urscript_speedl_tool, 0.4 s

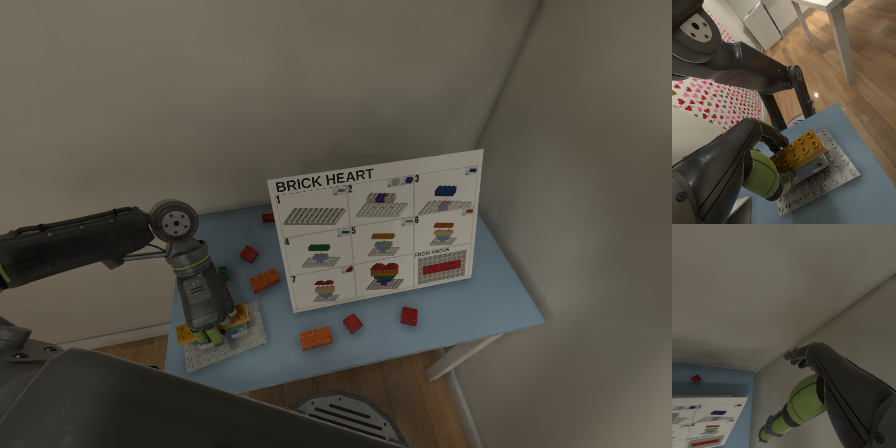R 249 101 442, 0 100 -1, 25 1 97, 96, tips 15 -12 123, 21 106 124, 4 106 125, -13 107 122, -28 104 102. L -233 578 189, 0 100 1, -38 -1 92, 25, tips 15 -27 123, 25 -67 125, 5 -67 124, -10 -43 56, -21 -42 51. Base. Camera 650, 0 80 60, 100 0 0

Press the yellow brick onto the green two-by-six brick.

speedl(in_tool([0.000, 0.000, 0.000, 0.00, 0.00, 0.00]), a=5) # right
rq_move(0) # right
set_thumb([0.000, 0.000, 0.000]) # right
set_index([0.000, 0.000, 0.000]) # right
set_middle([0.000, 0.000, 0.000]) # right
set_ring([0.000, 0.000, 0.000]) # right
set_little([0.000, 0.000, 0.000]) # right
speedl(in_tool([0.000, 0.000, -0.003, 0.00, 0.00, 0.00]), a=5) # left
rq_move(162) # left
set_thumb([-0.010, 0.097, 0.034]) # left
set_index([0.007, -0.059, 0.016]) # left
set_middle([0.000, -0.053, 0.015]) # left
set_ring([0.001, 0.000, 0.002]) # left
set_little([0.000, 0.001, 0.002]) # left
set_base([0.000, 0.000, 0.000])
